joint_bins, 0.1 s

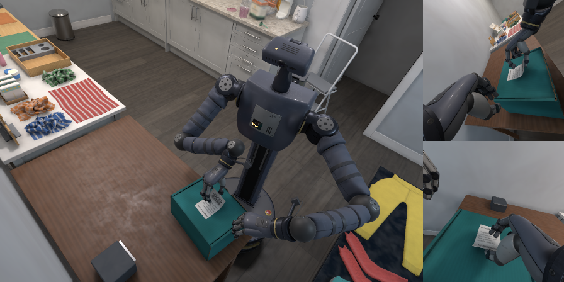R joints 44 16 -63 126 1 -113 96, 473 -14 174, 29 26 -92, 88 -46 14, 33, tips 15 22 124, 24 70 125, 7 70 125, -10 40 66, -21 39 60. L joints 68 50 -59 93 -69 64 136, 554 151 236, 5 -25 -97, -21 94 -26, 14, tips 15 -32 124, 21 -61 125, 4 -62 126, -13 -62 122, -27 -64 109. Torso joints 703. Base. Camera 993 201 1057, -63 -32 -71, -55 83 11

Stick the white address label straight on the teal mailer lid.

129 129 128 126 133 128 130 87 128 128 128 128 128 128 128 128 128 128 128 128 128 128 128 128 128 128 128 128 128 128 38 128 128 128 128 128 128 128 128 128 128 128 128 128 128 128 128 128 128 128
